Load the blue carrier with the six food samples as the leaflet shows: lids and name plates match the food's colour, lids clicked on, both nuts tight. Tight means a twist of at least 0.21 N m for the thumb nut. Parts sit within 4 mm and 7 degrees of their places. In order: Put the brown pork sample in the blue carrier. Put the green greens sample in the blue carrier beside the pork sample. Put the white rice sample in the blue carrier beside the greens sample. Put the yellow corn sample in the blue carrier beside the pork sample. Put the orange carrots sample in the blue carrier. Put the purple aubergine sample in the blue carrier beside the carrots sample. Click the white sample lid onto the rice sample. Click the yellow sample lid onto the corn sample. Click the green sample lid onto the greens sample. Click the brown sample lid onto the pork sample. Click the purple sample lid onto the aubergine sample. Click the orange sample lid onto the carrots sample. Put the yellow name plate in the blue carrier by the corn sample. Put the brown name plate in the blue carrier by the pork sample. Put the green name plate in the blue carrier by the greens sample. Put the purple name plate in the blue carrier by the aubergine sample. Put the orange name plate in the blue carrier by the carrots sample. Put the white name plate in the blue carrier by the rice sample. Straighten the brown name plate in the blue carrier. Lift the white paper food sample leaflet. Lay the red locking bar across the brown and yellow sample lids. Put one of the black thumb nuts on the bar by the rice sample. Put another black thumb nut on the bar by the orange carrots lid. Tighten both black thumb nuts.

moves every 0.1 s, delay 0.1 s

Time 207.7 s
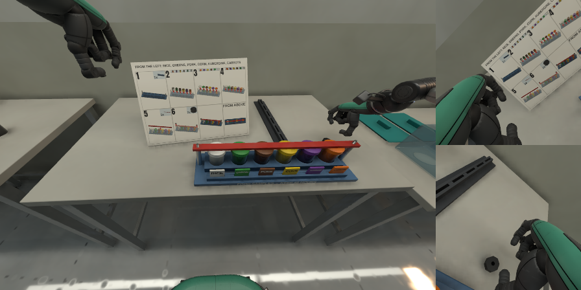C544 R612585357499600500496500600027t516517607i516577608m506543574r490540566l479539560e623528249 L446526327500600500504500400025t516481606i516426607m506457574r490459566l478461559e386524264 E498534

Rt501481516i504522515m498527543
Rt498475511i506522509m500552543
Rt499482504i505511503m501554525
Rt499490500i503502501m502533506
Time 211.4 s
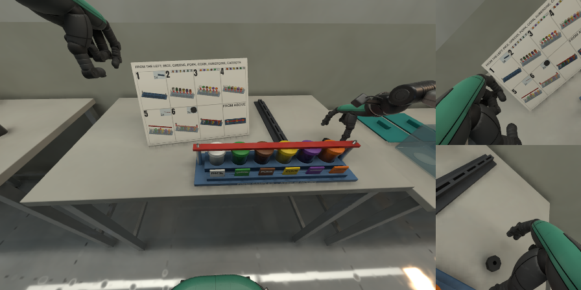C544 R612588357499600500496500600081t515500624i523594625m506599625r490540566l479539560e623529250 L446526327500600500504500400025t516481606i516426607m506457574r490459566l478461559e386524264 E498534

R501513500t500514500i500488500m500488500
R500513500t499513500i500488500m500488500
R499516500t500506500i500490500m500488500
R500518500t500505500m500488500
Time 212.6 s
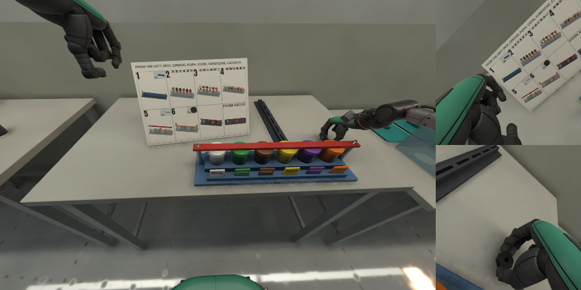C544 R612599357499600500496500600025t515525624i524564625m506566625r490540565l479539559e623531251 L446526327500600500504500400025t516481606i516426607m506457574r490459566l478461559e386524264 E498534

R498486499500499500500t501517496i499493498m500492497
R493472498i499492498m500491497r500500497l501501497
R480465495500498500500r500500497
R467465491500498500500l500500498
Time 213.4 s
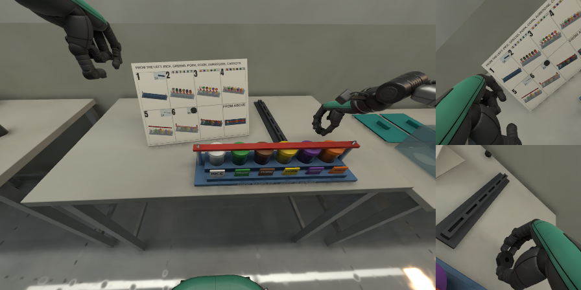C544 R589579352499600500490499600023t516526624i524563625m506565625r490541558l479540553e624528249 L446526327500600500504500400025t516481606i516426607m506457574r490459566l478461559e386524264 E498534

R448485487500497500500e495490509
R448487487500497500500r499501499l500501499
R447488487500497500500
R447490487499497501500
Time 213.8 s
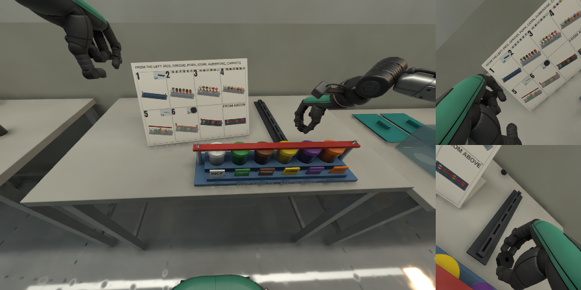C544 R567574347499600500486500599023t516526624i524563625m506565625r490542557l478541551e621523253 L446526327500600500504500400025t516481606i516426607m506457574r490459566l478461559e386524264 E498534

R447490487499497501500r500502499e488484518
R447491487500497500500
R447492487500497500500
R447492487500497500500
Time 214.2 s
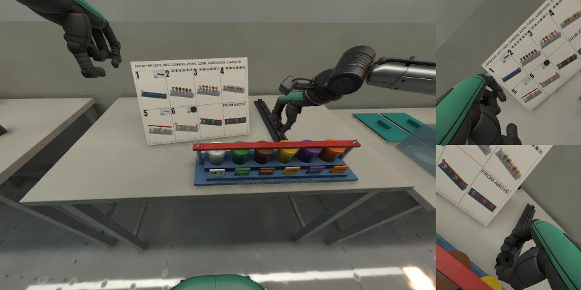C544 R545569341499600500482500598023t516526624i524563625m506565625r490543556l478541551e615516261 L446525326500600500504500400025t516481606i516426607m506457574r490459566l478461559e386524264 E498534

R447493487500497500500e476482525
R447494487500497501500e472481525
R446494487500497501500e470483525
R446496486500497500500e467485525
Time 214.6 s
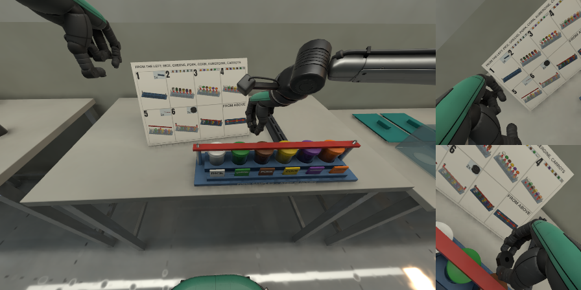C544 R526568337499600500479500598023t516526624i524563625m506565625r490543556l478541551e608511269 L446526327500600500504500400025t516481606i516426607m506457574r490459566l478461559e386524264 E498534

R447497486500496500500e464487524
R447497487e463488522
R447498487500497501500t500516496e460488520
R448500487500497501500
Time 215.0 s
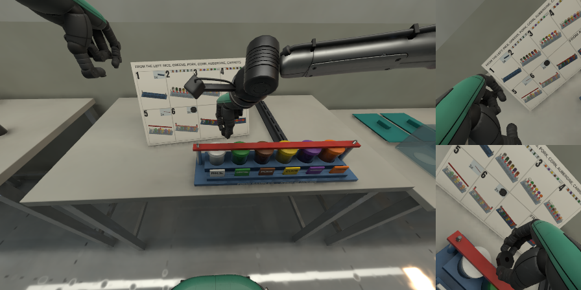C544 R501566331500600500474500597023t516526624i524563625m506565625r490543556l478541551e589504282 L446526327500600500504500400025t516481606i516426607m506457574r490459566l478461559e386524264 E498534

R454503488500497500500
R463505490500498500500
R478504495
hold
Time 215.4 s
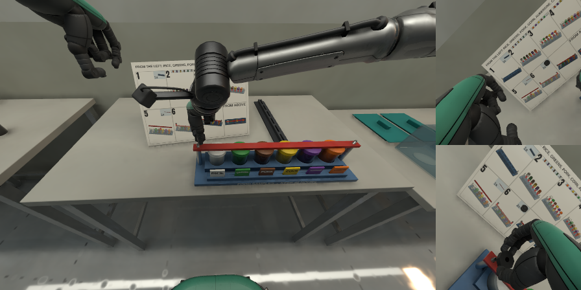C544 R485568327500600499471501596023t515526624i524563625m506565625r490543556l478541551e576503287 L446526327500600500504500400025t516481606i516426607m506457574r490459566l478461559e387524264 E498534

hold
R501500499
hold
R500503500
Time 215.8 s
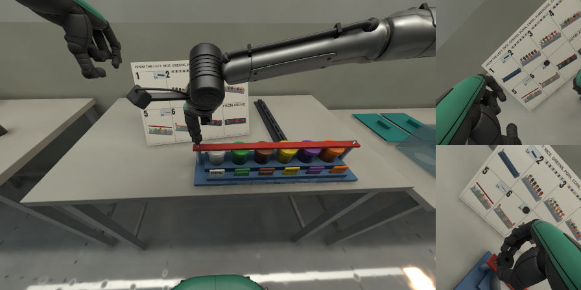C544 R485568327500600500471500596023t515526624i524563625m506565625r490543556l478541551e575503287 L446526327500600500504500400025t516481606i516426607m506457574r490459566l478461559e386524264 E498534

R501506500501500500500
R501507500
R501506500
R500505500
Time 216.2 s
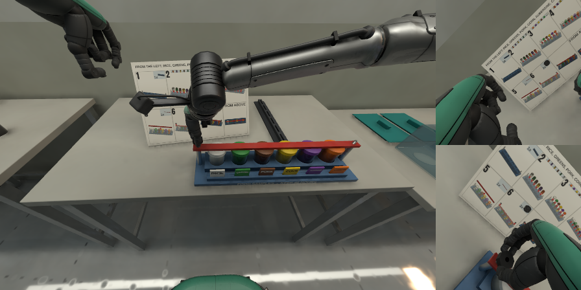C544 R485570327500600500471500596023t515526624i524563625m506565625r490543556l478541551e575504288 L446526327500600500504500400025t516481606i516426607m506457574r490459566l478461559e386524264 E498534

R500505500
R500504500e499499500
R500505499e499499500
R500503499e498499500
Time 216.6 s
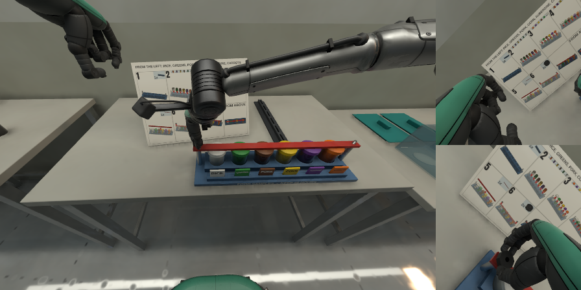C544 R485573327500600500471499596022t515527624i524563625m506565625r490543556l478541551e575505288 L446526327500600500504500400025t516481606i516426607m506457574r490459566l478461559e386524264 E498534

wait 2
R501500499t499512497i499495499m500493497 L500499499
Rt500504499i500498500m500497499
Rt500499500i500501500m500501500
R501498500t500498500m500501500
R501488500500499500500t500498500i500501500m500501500
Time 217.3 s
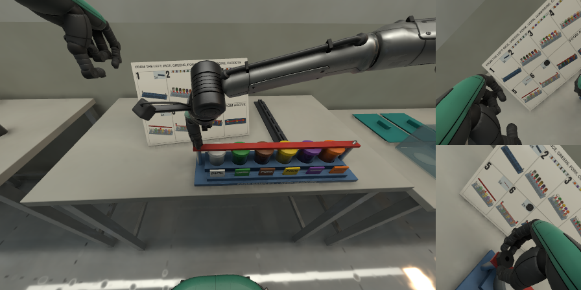C544 R485573327500600501471499596025t516526624i524565626m506567626r490543556l478541551e575504288 L446526326500600500504500400025t516481606i516426607m506457574r490459566l478461559e386524264 E498534

R504479502500498499500t500497500i500502500m500502500
R517478509501494497500t500495500i500507500m500506500r500499501l500499501
R531484516502490495500t500493500i500510500m500508500r500500503l500499504
R542490522502487494500r500499504l500499503e536504486
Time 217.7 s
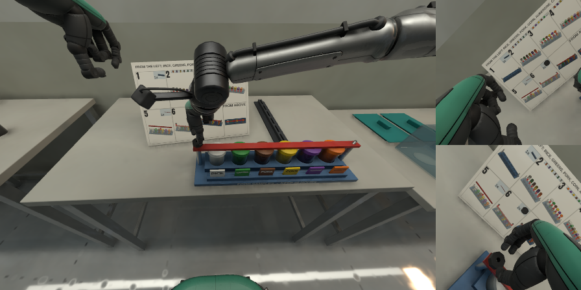C544 R488567329502600501467500595031t516523624i524568626m506570626r490543556l478541551e578503286 L446526327500600500504500400025t516481606i516426607m506457574r490459566l478461559e386524264 E498534

R547495526503486494500r500497505l501499506e535507485
R549498527504485494500r500498506e536511484
R549501526504485493500l501499504e533514485
R549502525504485493500r500500502e531515484
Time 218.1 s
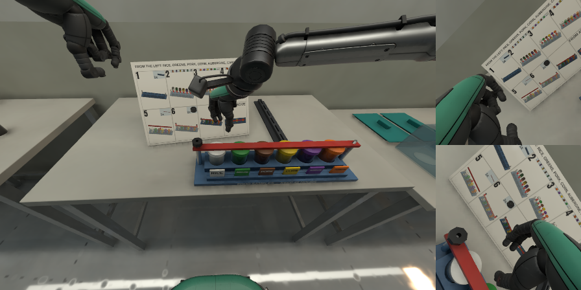C544 R507564339509599506449499586043t515518624i524576626m506576626r490540563l479539558e593506280 L446525326500600500504500400025t516481606i516426607m506457574r490459566l478461559e386524264 E498534

R550503526504485494500r500500502e527514484
R550504526505485494500
R549504526506485494500
R549506525505484495500
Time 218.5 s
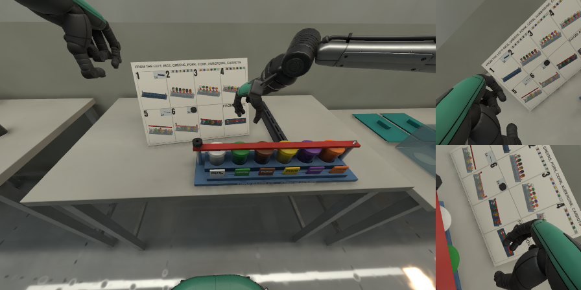C544 R528565350516598515432499573044t515517624i524576626m506576626r490540566l479539560e604512274 L446526326500600500504500400025t516481606i516426607m506457574r490459566l478461559e386524264 E498534

R550506525506484495500
R550508525506485495500
R549510525507485495500e510514493
R549512525507485496500e507514495
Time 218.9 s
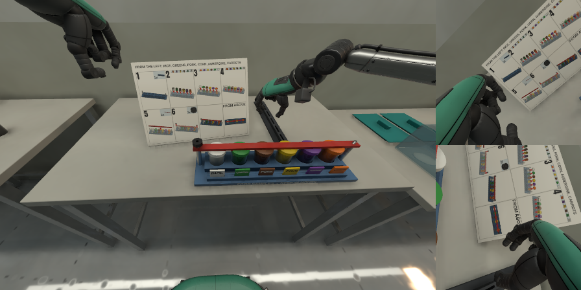C544 R551568362518594528416499554044t515517624i524576626m506576626r490540566l479539560e612521268 L446526327500600500504500400025t516481606i516426607m506457574r490459566l478461559e386524264 E498534

R547516524507485496500e505514497
R540520520506486496500
R530521515505488497500
R516514508504493499500
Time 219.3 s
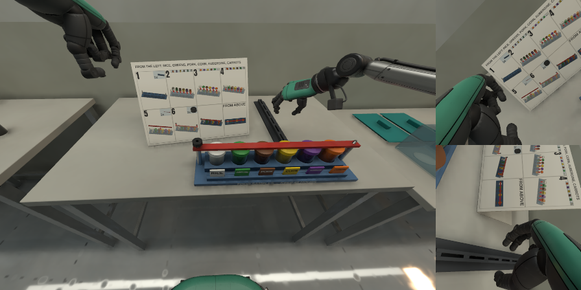C544 R569575372515590540407500536044t515517624i524576626m506576626r490540566l479539560e613527268 L446525326500600500504500400025t516481606i516426607m506457574r490459566l478461559e386524264 E498534

hold
R500499500
R500499500500500499500
R500500500
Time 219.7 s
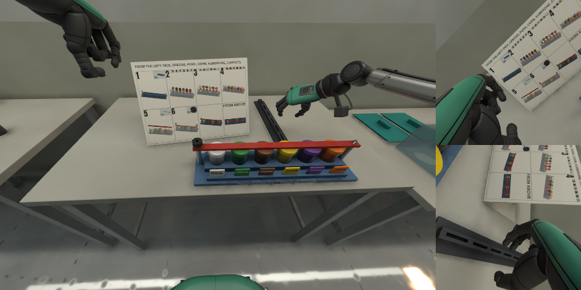C544 R572577373514589543405499532044t515517624i524576626m506576626r490540566l479539560e614528268 L446525326500600500504500400025t516481606i516426607m506457574r490459566l478461559e386524264 E498534

hold
hold
hold
B501499501
B505497505
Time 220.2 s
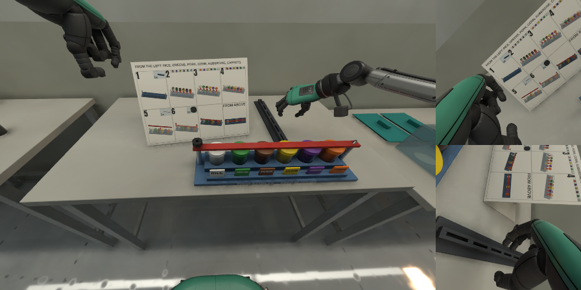C544 R572577373515589543405500532044t515517624i524576626m506576626r490540566l479539560e614528268 L446525326500600500504500400025t516481606i516426607m506457574r490459566l478461559e386524264 E498534

B511493511
B517489517
B523485522
B528483526
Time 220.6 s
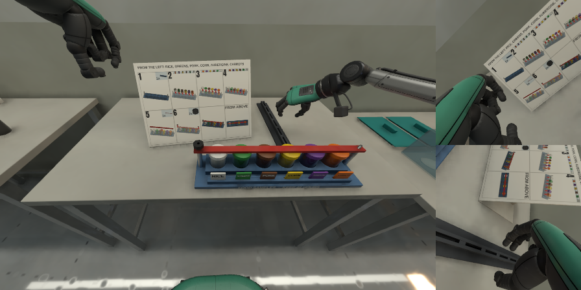C544 R572577373515589543405500532044t515517624i524576626m506576626r490540566l479539560e614528271 L446525326500600500504500400025t516481606i516426607m506457574r490459566l478461559e387524265 E498534

B532481531
B535479534
B538477537
B540476538
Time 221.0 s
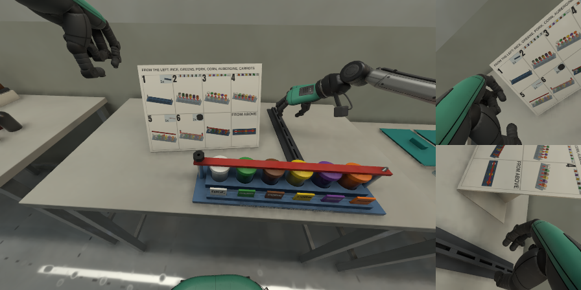C544 R572577373515589543405500532044t515517624i524576626m506576626r490540566l479539560e614528272 L446525326500600500504500400025t516481606i516426607m506457574r490459566l478461559e387524265 E498534

B540476538
B540476537
B538477536
B535479534
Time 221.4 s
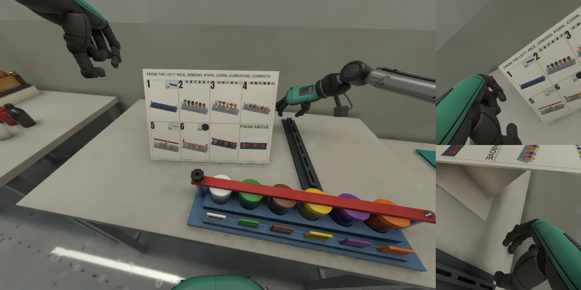C544 R572578373515589543405500532044t515517624i524576626m506576626r490540566l479539560e613528268 L446525326500600500504500400025t516481606i516426607m506457574r490459566l478461559e386524264 E498534

B531481531
R499498498 B527483527
B522486521
B517490516
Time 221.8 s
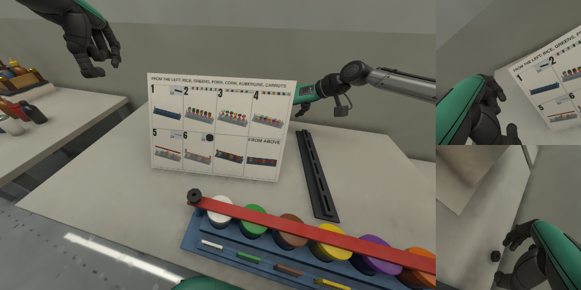C544 R572578373515589543405500532044t515517624i524576626m506576626r490540566l479539560e614528269 L446525326500600500504500400025t516481606i516426607m506457574r490459566l478461559e386524264 E498534

B511493510
hold
hold
hold
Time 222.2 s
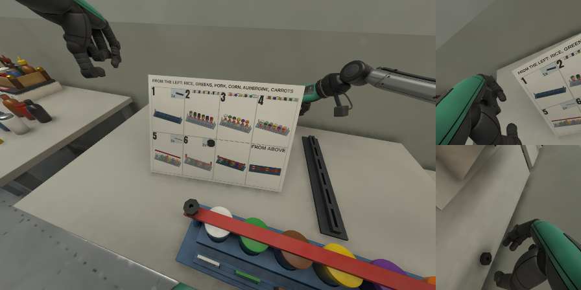C544 R572578373515589543405500532044t515517624i524576626m506576626r490540566l479539560e613528267 L446526326500600500504500400025t516481606i516426607m506457574r490459566l478461559e386524263 E498535

hold
hold
hold
hold
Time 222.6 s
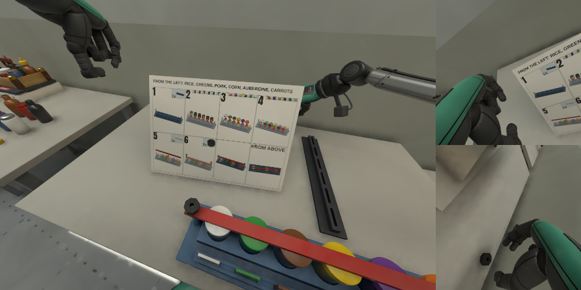C544 R572577373515589543405500532044t515517624i524576626m506576626r490540566l479539560e614528268 L446525326500600500504500400025t516481606i516426607m506457574r490459566l478461559e386524264 E498534

hold
R498505513500504500500
R496513526500507500500
R496525527500509501500
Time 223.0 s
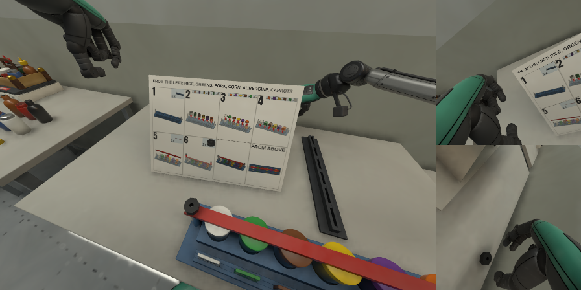C544 R571579377516589542407500536044t515517624i524576626m506576626r490540566l479539560e610529272 L446525326500600500504500400025t516481606i516426607m506457574r490459566l478461559e386524264 E498534

R497530520500508501500
R499521510500505500500
R499507503
R500499500501501500500
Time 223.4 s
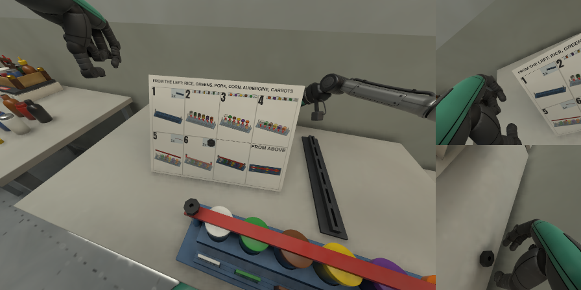C544 R570588383519590540410500543044t515517624i524576626m506576626r490540566l479539560e607532276 L446526326500600500504500400025t516481606i516426607m506457574r490459566l478461559e386524264 E498534

hold
hold
hold
hold
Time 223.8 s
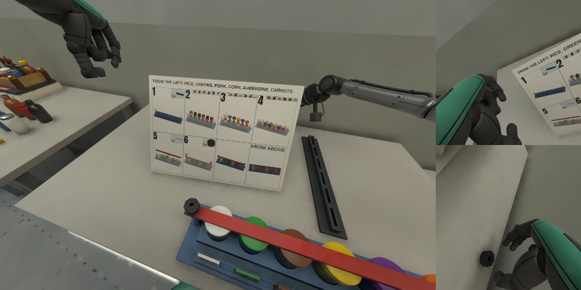C544 R570588383519589541410499544044t515517624i524576626m506576626r490540566l479539560e607532276 L446525326500600500504500400025t516481606i516426607m506457574r490459566l478461559e386524264 E498534

R500500500
hold
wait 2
R500508500
R500516500
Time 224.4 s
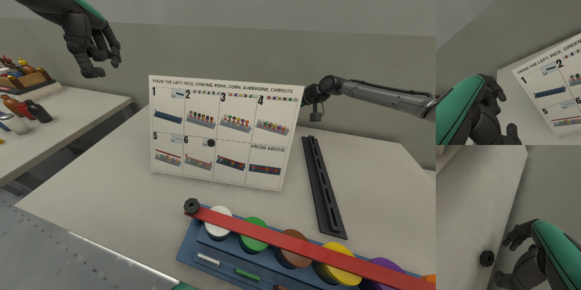C544 R570588384519589541410499544044t515517624i524576626m506576626r490540566l479539560e607532276 L446525326500600500504500400025t516481606i516426607m506457574r490459566l478461559e386524264 E498534

R500521500e498506502
R500519500t500503501i499496500m500496500e498505502
R500514500t500508501i499491500m500491500e498503502
R500508500t499512500i500487500m500487500
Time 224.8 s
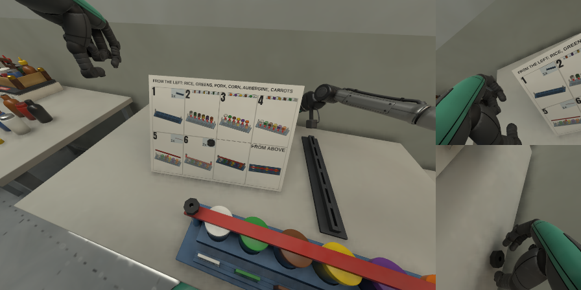C544 R570595384519589541410499544042t516518624i524575626m506575626r490540566l479539560e606534277 L446525326500600500504500400025t516481606i516426607m506457574r490459566l478461559e386524264 E498534

R500504500t499513500i500488500m500487500
Rt500504499i500498499m500498499
Rt502510497i499498498m500498497r500500498l500501498
Rt503517494i499495497m500495496r500500497l500500497
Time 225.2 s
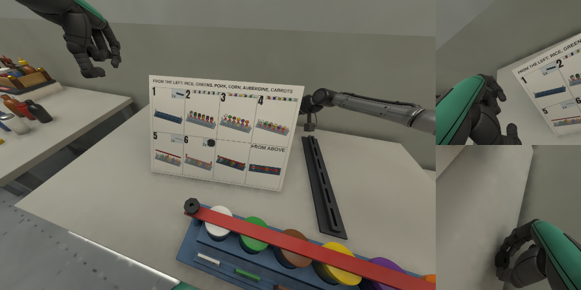C544 R570597384519589541410499544025t514525626i524565626m506565627r490540566l479539560e606535278 L446525326500600500504500400025t516481606i516426607m506457574r490459566l478461559e386524264 E498534

Rt502518495i499493498m500492497r500500497l501500497
Ri499491498m500491497r500500497l501501497
R500497500r500500497l501501498
R500492499r500500497l500500498
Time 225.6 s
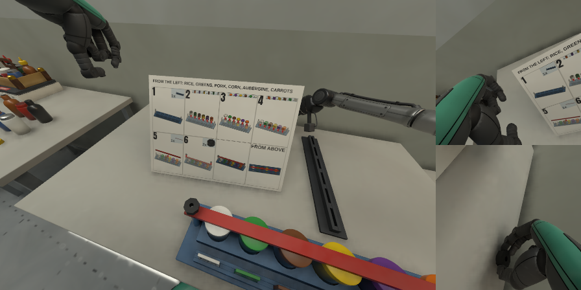C544 R570598384519589541410499544023t515528624i524566625m506566625r490540562l479539556e606535277 L446525326500600500504500400025t516481606i516426607m506457574r490459566l478461559e386524264 E498534

R501484496r500500497l500500498
R501477490
R501468479r500501497l500501498
R502463470
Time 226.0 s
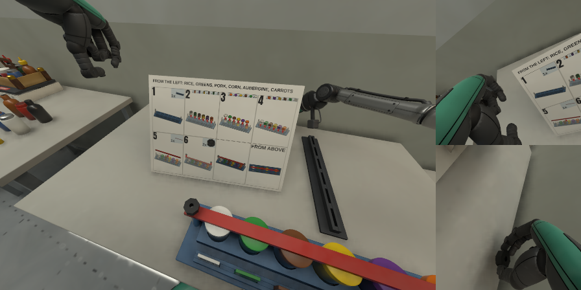C544 R571592382519589541410499544023t515528624i524565625m506566625r490540559l479540553e608532275 L446525326500600500504500400025t516481606i516426607m506457574r490459566l478461559e386524264 E498534

R503464467
R503471471r499501499l500501499e517490475
R502484483t502516496i498490498e509492485
R500495494e503495494
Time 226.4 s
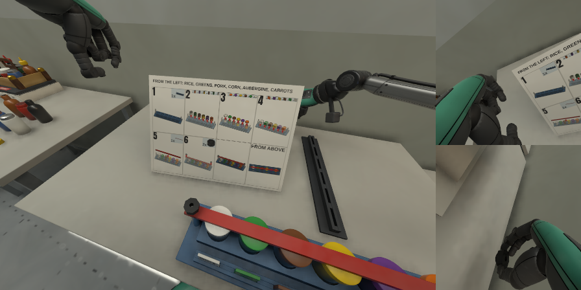C544 R572577369519589541410499544021t515529624i524566625m506565625r490542557l478541551e617526263 L446525326500600500504500400025t516481606i516426607m506457574r490459566l478461559e386524264 E498534

Ri498490497r500501499e500498499
R500500500
hold
R500497498
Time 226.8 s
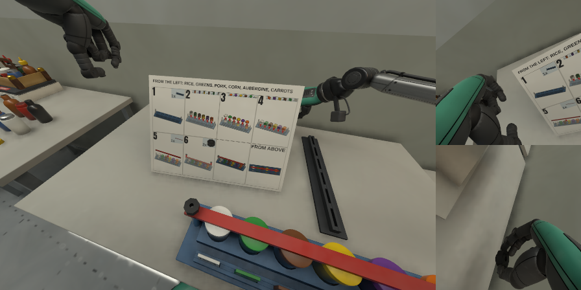C544 R572577368519589541410499544021t515529624i524565626m506565625r490542556l478542551e617526263 L446526326500600500504500400025t516481606i516426607m506457574r490459566l478461559e386524264 E498534

R502486494501499500500
R505474487503498501500
R510468473504497502500
R513468461505497502500t503516495
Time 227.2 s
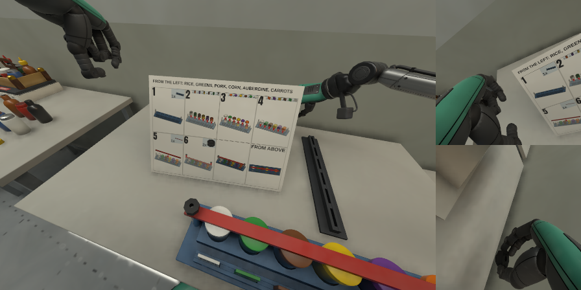C544 R573572365518589542410498543021t515529624i524565626m506565625r490543556l478542551e619526260 L446526326500600500504500400025t516481606i516426607m506457574r490459566l478461559e386524264 E498534

R516474453505497503500
R517480450505496503500
R518486448504496503500
R517490449504496503500
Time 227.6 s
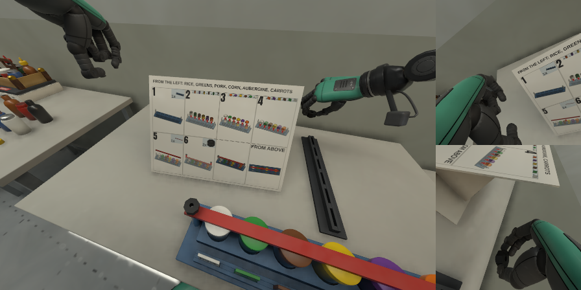C544 R579560345512585551408490537021t515529624i524565626m506565625r490543556l478542551e628533234 L446526326500600500504500400025t516481606i516426607m506457574r490459566l478461559e386524264 E498534

R514498455503496503500e501525452
R511505464502497502500e499521462
R506506480501498501500
hold
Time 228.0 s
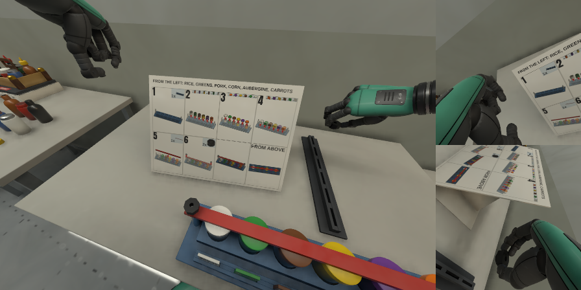C544 R583559330506583556407485533021t515529624i524565626m506565625r490543556l478542551e628540220 L446525326500600500504500400025t516481606i516426607m506457574r490459566l478461559e386524264 E498534

hold
hold
hold
B493501493
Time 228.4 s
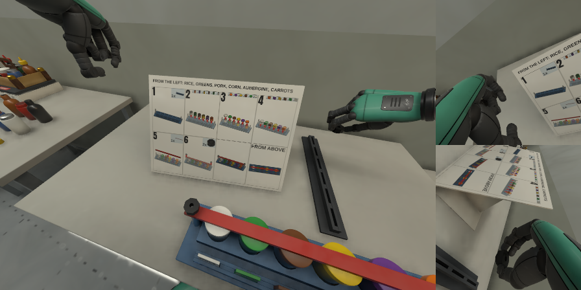C544 R584560328506583556406485532021t515529624i524565626m506565625r490543556l478542551e628541218 L446525326500600500504500400025t516481606i516426607m506457574r490459566l478461559e386524264 E498534

B480504481
B466507468
B455510458
B446512449
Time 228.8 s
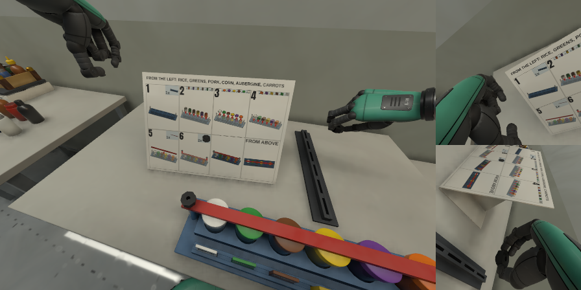C544 R584560328506583555406486532021t515529624i524565626m506565625r490543556l478542551e627541212 L446526326500600500503500400025t516481606i516426607m506457574r490459566l478461559e387524262 E498535

B440513443
B438514442
B440514444
B446513448
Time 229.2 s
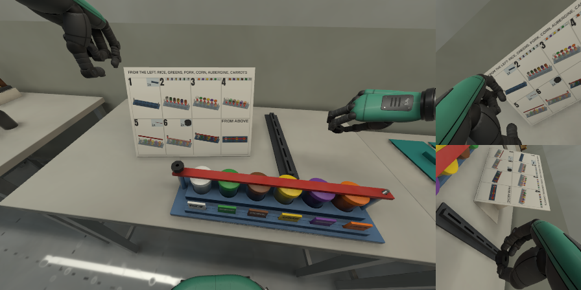C544 R584560328506583555406485532021t515529624i524565626m506565625r490543556l478542551e627541218 L446525326500600500504500400025t516481606i516426607m506457574r490459566l478461559e386524264 E498534

B455510456
Rt503516496i498489497m500493498 B466507468
B480503482
hold
